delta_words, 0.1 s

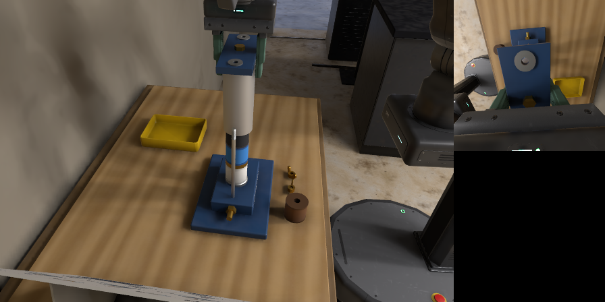R 22 277 581, 0 100 0, -99 0 15, 58. Base. Camera 1408, 0 62 78, 100 0 0

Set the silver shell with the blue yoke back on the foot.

R down 2 close 10 B500500500
